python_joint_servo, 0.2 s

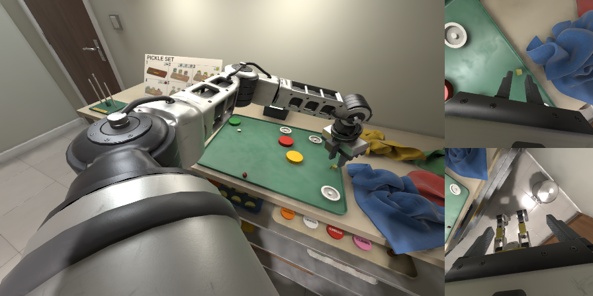R joints 133 40 -102 104 -54 98 -117, 372 -156 316, 0 0 -100, 0 -100 0, 110. L joints 88 40 -98 78 -100 63 30, 594 222 54, 33 -7 -94, -20 -98 0, 27. Torso joints 376. Base. Head 63 42. Camera 79 74 436, 34 66 -67, 89 -46 0
right.servo_j([2.327, 0.703, -1.786, 1.812, -0.951, 1.717, -2.049])
right.gripper.move(0.110)
left.servo_j([1.529, 0.699, -1.704, 1.369, -1.739, 1.099, 0.522])
left.gripper.move(0.027)
torso.move(0.376)
base.move(0.000, 0.000, 0.000)
head.move(1.091, 0.728)

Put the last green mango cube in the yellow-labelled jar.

left.servo_j([1.523, 0.689, -1.715, 1.373, -1.773, 1.100, 0.605])
head.move(1.089, 0.727)
